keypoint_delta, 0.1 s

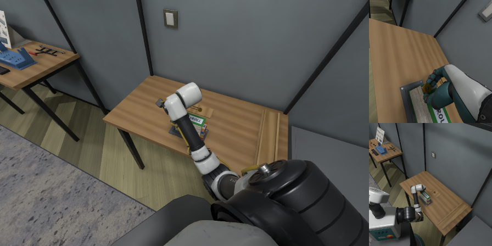R -21 524 489, 1 100 0, -28 0 96, 26, tips 15 26 124, 24 68 126, 6 66 124, -9 40 61, -21 40 55. Base. Head -34 49. Camera 660, 1 77 64, 100 -1 0

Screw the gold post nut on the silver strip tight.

R499500501520500507478500493t500500500i500500500m500501501r500500502l500500502 B500500500 E500500
